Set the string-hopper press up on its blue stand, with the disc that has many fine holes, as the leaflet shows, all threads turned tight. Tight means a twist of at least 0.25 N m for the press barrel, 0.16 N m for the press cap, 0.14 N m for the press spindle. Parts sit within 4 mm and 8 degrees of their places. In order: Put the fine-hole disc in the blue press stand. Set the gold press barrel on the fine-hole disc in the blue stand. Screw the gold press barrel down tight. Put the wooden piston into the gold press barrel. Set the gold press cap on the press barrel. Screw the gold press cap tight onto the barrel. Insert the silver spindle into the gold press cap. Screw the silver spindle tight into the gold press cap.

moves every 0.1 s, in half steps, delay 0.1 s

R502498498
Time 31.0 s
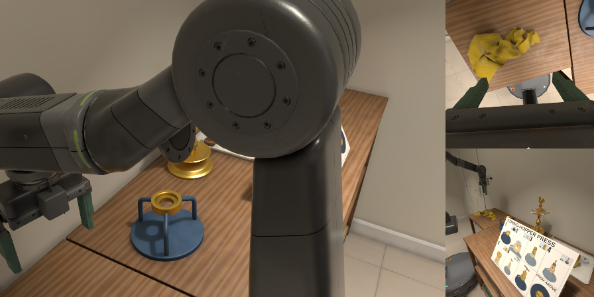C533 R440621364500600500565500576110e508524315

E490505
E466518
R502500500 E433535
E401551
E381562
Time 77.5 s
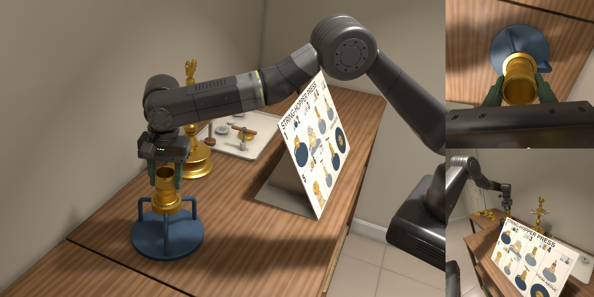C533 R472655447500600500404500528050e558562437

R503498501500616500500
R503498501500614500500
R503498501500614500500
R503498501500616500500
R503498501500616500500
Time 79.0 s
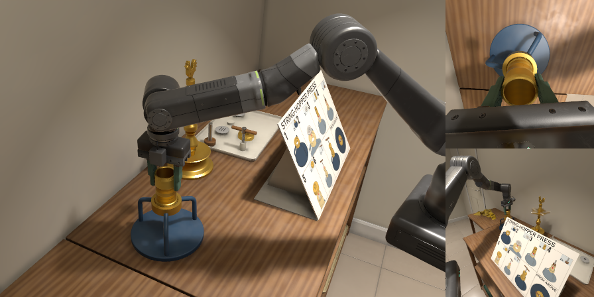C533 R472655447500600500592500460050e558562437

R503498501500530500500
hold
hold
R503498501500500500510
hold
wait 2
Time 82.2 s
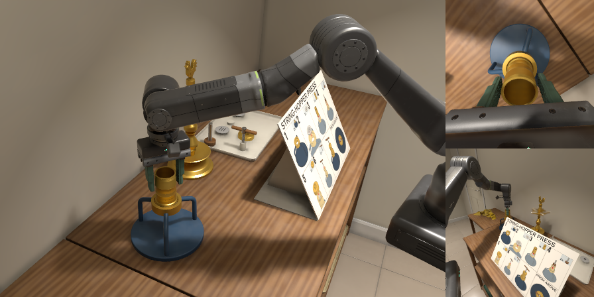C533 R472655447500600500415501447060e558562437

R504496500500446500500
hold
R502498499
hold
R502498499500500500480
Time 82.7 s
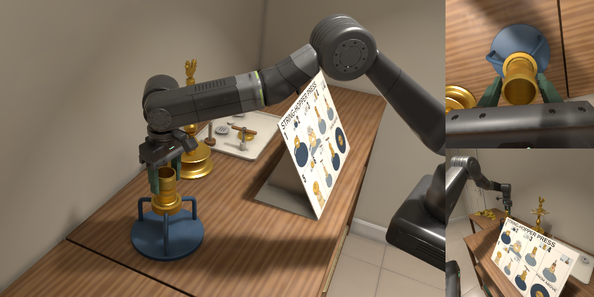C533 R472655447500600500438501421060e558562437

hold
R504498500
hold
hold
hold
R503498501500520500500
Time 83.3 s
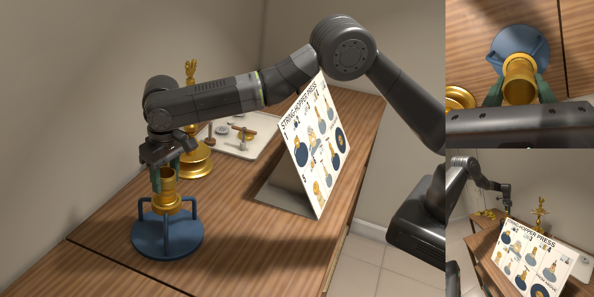C533 R472655447500600500439500421049e558562437

R503498501500564500500
R503498501500600500500
R503498501500612500500
R503498501500614500500
R503498501500616500500
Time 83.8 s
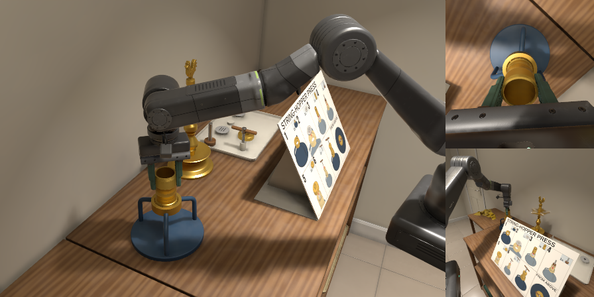C533 R472655447500600500401500484049e558562437

R503498501500616500500
R503498501500616500500
R503498501500616500500
R503498501500614500500
R503498501500614500500
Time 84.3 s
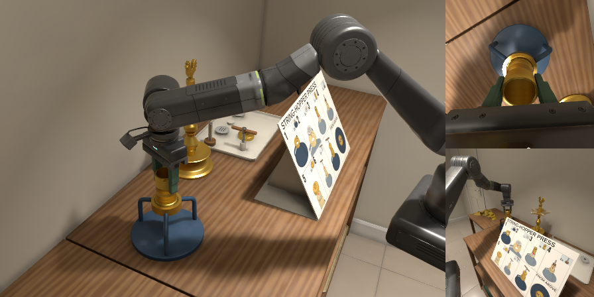C533 R472655447500600500441500580049e558562437

R503498501500616500500
R503498501500616500500
R503498501500616500500
R503498501500616500500
R503498501500614500500
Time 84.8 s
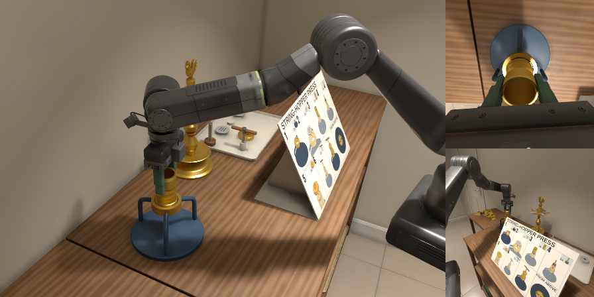C533 R472656447500600500544500590049e558562437

R503498501500614500500
R503498501500616500500
R503498501500616500500
R503498501500616500500
R503498501500616500500
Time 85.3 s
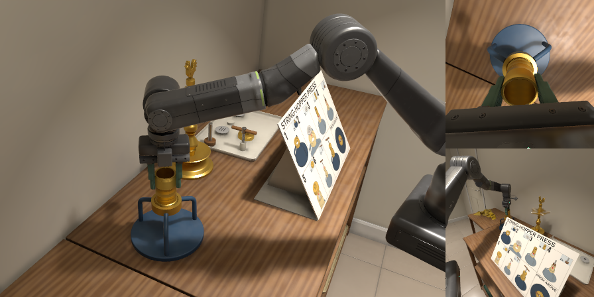C533 R472656447500600500600500503049e558562437

R503498501500614500500
R503498501500596500500
R503498501500554500500
hold
hold
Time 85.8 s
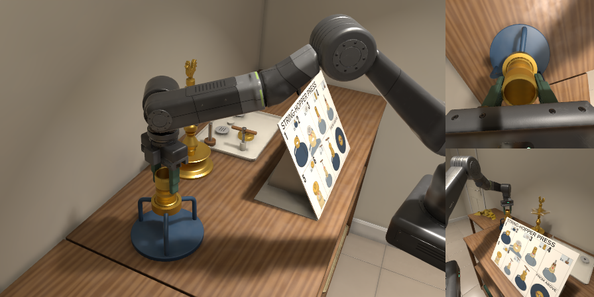C533 R472656447500600500573500431049e558562437

R503498501500500500511
hold
hold
hold
R504496499500496500500
R504496499500460500500
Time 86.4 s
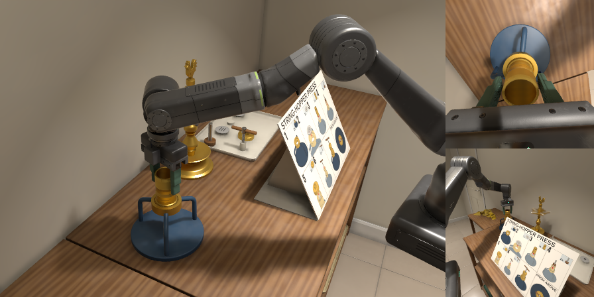C533 R472656448500600500573500431060e557563437

R504498500500414500500
R503498501500390500500
R503498501498386501500
R504498499498386501500
R504498500500384500500
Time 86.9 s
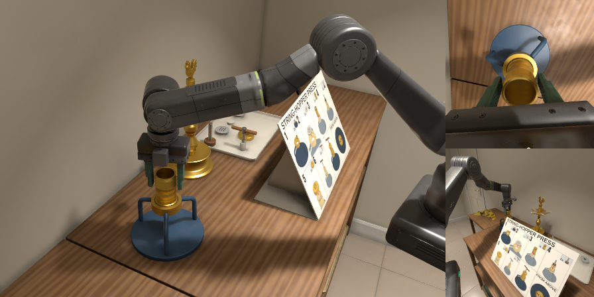C533 R472656447500600500599500489060e558562437

R503496501501384502500
R503498501500384500500
R504498500500384500500
R502498499500386500500
R502496499500386500500
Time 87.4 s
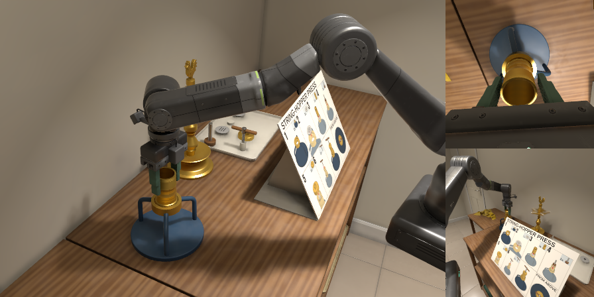C533 R472656447500600500546500589060e558562437

R503498501500384500500
R503498501500384500500
R503498501500384500500
R502498499501384502500
R502498499501386502500
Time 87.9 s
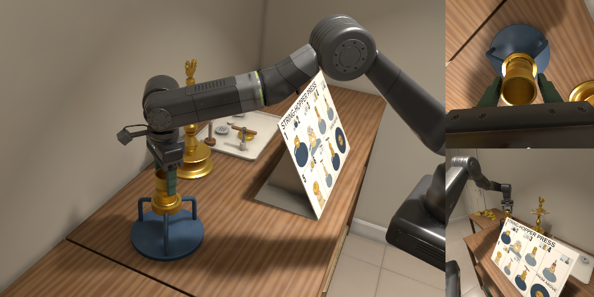C533 R472656448501600500443501582060e558563438

R504498500500386500500
R503498501500384500500
R502498499500384500500
R502496499500386500500
R504498499500386500500
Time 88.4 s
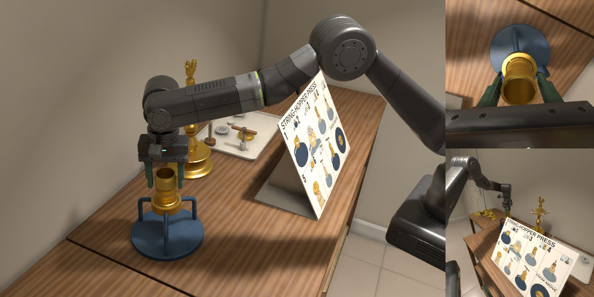C533 R472656447500600500401500487060e557563437

R504498500500388500500
R503498501500424500500
R503496501501470502500
hold
R502498499498500501500
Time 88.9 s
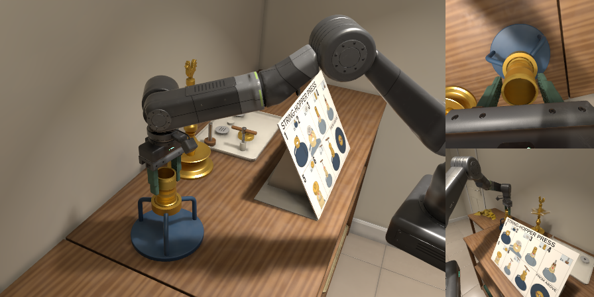C533 R472656448500600501438501421060e558562437

R502498499
R503498501500500500500
R504498500500500500481
hold
hold
hold
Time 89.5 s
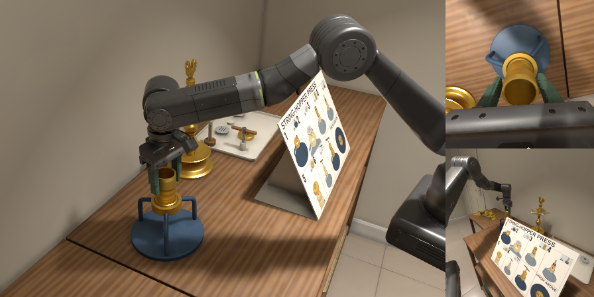C533 R472656447500600500438500421060e558562437

hold
hold
R503496501500504500500
R503496501500538500500
R503496501500582500500
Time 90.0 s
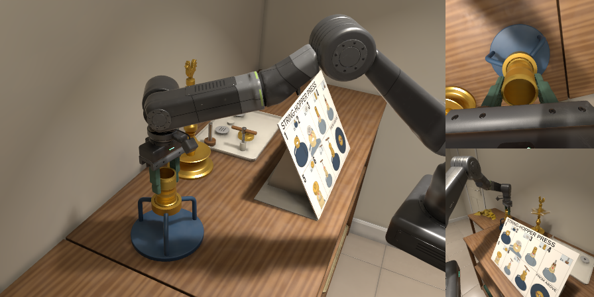C533 R472656447501600500437500422050e558563437

R503498501500606500500
R503498501500610500500
R503498501500612500500
R503498501500612500500
R503498501500612500500
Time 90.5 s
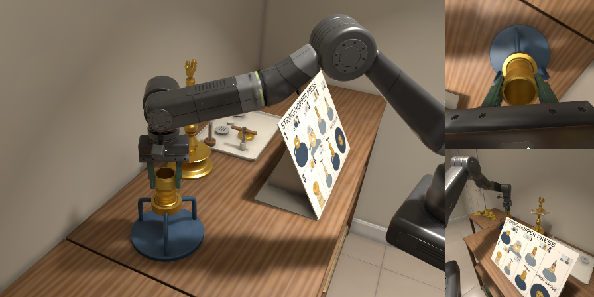C533 R472656447500600500400500503050e558562438

R503498501500612500500
R503498501500612500500
R503498501500612500500
R503498501500612500500
R503498501500612500500
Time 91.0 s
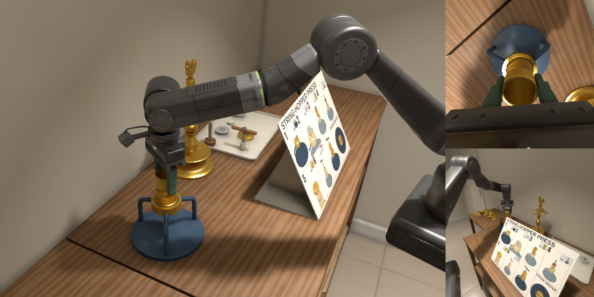C533 R472656447500600500454500589050e558562437

R503498501500612500500
R503498501500612500500
R503498501500612500500
R503498501500612500500
R503498501498612501500
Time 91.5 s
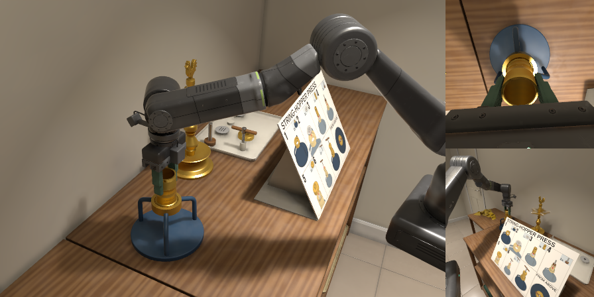C533 R472656447500600500555500584050e558562437

R503498501498612501500
R503498501498610501500
R503498501498610501500
R503496501498596501500
R503496501500576500500
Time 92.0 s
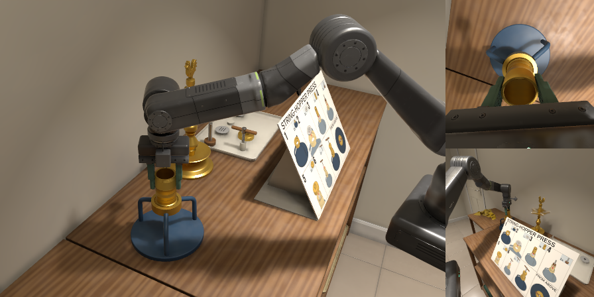C533 R472656447500600500600500494050e558562437

R503496501500558500500
R503498501500544500500
R503498501500534500500
R502498499501528502500
R502498499500524500500
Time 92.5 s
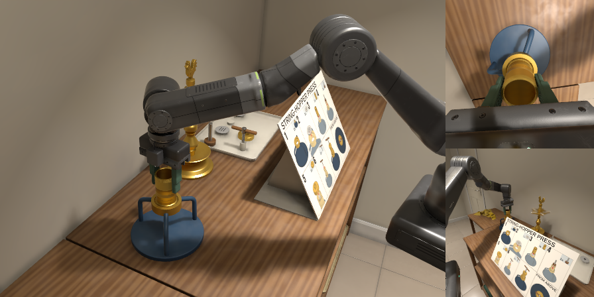C533 R472656447500600500584500446050e558562437

R502498499500520500500
R503498501500512500500
R503496501500508500500
hold
R503498501500504500500
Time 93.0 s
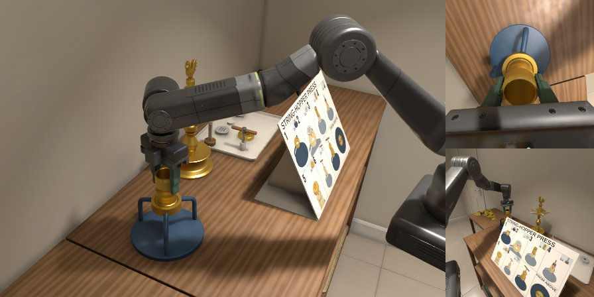C533 R472656447500600500576500435050e557563437

R503498501501504502500
R503498501500504500500
hold
hold
R503496501500502500516
